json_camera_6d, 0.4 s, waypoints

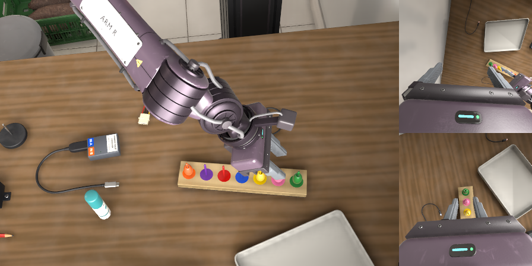R 142 53 847, 57 45 69, -13 88 -47, 36. L 356 -2 634, 8 48 88, -97 24 -4, 110. Camera 873, -8 -48 -87
{"right": {"position": [0.142, 0.053, 0.847], "rotation": [0.815, -0.176, -0.552, -0.127, 0.875, -0.467], "gripper": 0.036}, "left": {"position": [0.356, -0.002, 0.634], "rotation": [0.233, 0.845, -0.481, -0.969, 0.243, -0.041], "gripper": 0.110}}

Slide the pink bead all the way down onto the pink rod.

{"right": {"position": [0.136, 0.020, 0.786], "rotation": [0.819, -0.183, -0.544, -0.115, 0.876, -0.468], "gripper": 0.036}, "left": {"position": [0.356, -0.002, 0.634], "rotation": [0.233, 0.845, -0.482, -0.969, 0.243, -0.042], "gripper": 0.110}}
